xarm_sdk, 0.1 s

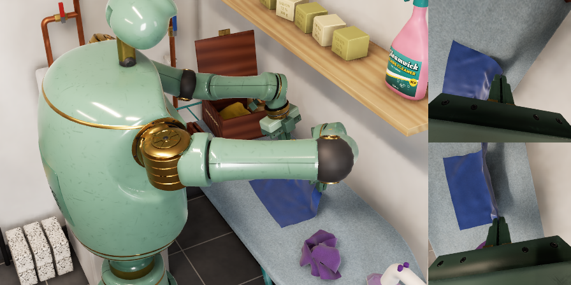R 502 -133 974, 15 27 -95, 99 0 15, 2. L 505 57 977, 23 -11 -97, 96 21 20, 2. Base. Camera -268 -1173 2016, 33 75 -58, 91 -41 -1
right.set_servo_cartesian([502.3, -132.6, 974.2, 170.8, -15.6, 92.4])
right.set_gripper_position(13)
left.set_servo_cartesian([505.5, 56.5, 976.8, 168.4, 8.7, 100.7])
left.set_gripper_position(14)
base.move(0.0, 0.0, 0.0)

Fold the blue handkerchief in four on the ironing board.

right.set_servo_cartesian([482.8, -132.0, 970.6, 169.5, -14.9, 92.3])
right.set_gripper_position(0)
left.set_servo_cartesian([488.1, 57.0, 973.1, 165.9, 8.6, 98.3])
left.set_gripper_position(2)
